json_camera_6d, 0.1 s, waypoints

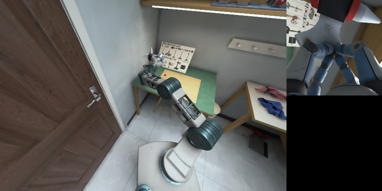R 149 -342 857, 41 -70 59, 39 -45 -80, 12, tips 0 -16 157, 16 0 157, 0 15 157, -15 0 157. Base. Camera 772, 0 -64 -77
{"arm": {"position": [0.149, -0.342, 0.857], "rotation": [-0.824, -0.559, -0.093, 0.394, -0.446, -0.803], "gripper": 0.012, "thumb": [0.000, -0.016, 0.157], "index": [0.016, 0.000, 0.157], "middle": [0.000, 0.015, 0.157], "ring": [-0.015, 0.000, 0.157]}, "base": [0.000, 0.000, 0.000]}

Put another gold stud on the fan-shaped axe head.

{"arm": {"position": [0.152, -0.345, 0.858], "rotation": [-0.842, -0.525, -0.121, 0.402, -0.462, -0.790], "gripper": 0.000, "thumb": [0.000, -0.014, 0.156], "index": [0.013, -0.001, 0.155], "middle": [-0.001, 0.011, 0.155], "ring": [-0.013, -0.001, 0.156]}, "base": [0.000, 0.000, 0.000]}
